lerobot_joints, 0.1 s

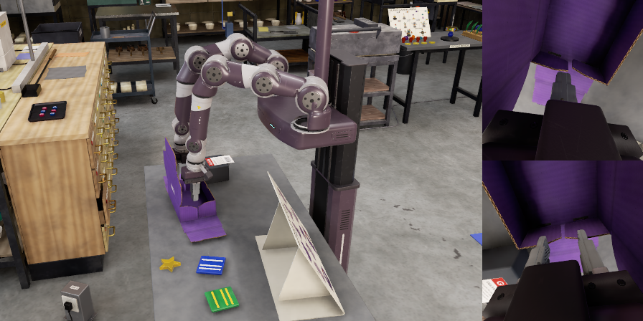R joints 2 60 31 80 -1 9 -94, 436 -201 78, 0 0 -100, 100 5 0, 46. L joints -24 74 -6 102 -2 6 -55, 436 25 106, 7 -3 -100, -99 -16 -7, 0. Torso joints 894. Base. Camera 693 1549 1026, -25 -86 -45, -96 28 -1
{"right_j1.pos": 1.7, "right_j2.pos": 59.7, "right_j3.pos": 30.5, "right_j4.pos": 80.0, "right_j5.pos": -0.8, "right_j6.pos": 9.5, "right_j7.pos": -93.6, "right_grip.pos": 48, "left_j1.pos": -23.7, "left_j2.pos": 73.6, "left_j3.pos": -5.6, "left_j4.pos": 102.1, "left_j5.pos": -2.2, "left_j6.pos": 5.5, "left_j7.pos": -55.0, "left_grip.pos": 0, "t1.pos": 894.3, "forward.pos": 0.0, "left.pos": 0.0, "turn_left.pos": 0.0}

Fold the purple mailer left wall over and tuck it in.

{"right_j1.pos": 1.8, "right_j2.pos": 61.0, "right_j3.pos": 30.5, "right_j4.pos": 79.1, "right_j5.pos": -0.5, "right_j6.pos": 9.3, "right_j7.pos": -94.0, "right_grip.pos": 50, "left_j1.pos": -19.4, "left_j2.pos": 72.2, "left_j3.pos": -3.6, "left_j4.pos": 104.8, "left_j5.pos": -4.1, "left_j6.pos": 3.1, "left_j7.pos": -41.3, "left_grip.pos": 0, "t1.pos": 893.5, "forward.pos": 0.1, "left.pos": 0.0, "turn_left.pos": 0.0}
